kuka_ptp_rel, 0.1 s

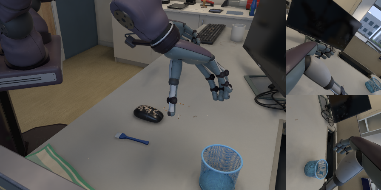R joints 47 21 -1 75 22 35 -91, 494 -736 208, 10 -40 -91, 97 25 0, 114, tips 15 -25 137, 21 110 141, 4 109 141, -13 110 136, -28 107 120. L joints -2 67 42 75 60 0 -44, 643 -309 198, -13 -92 -37, -99 14 0, 114, tips 15 24 137, 21 -109 141, 4 -109 141, -12 -110 136, -28 -112 118. Torso joints 469. Camera 250 -1169 510, 23 83 -50, 96 -27 0

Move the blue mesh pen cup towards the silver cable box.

END
